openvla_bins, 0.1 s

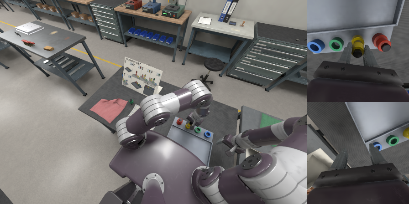R 446 283 648, 0 53 84, -73 -58 37, 64. L 289 172 800, -1 53 85, -74 -58 36, 36. Base. Camera 851, 0 -53 -85

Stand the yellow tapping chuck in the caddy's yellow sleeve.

128 128 128 128 128 128 173 128 130 131 128 128 128 62 128 128 128
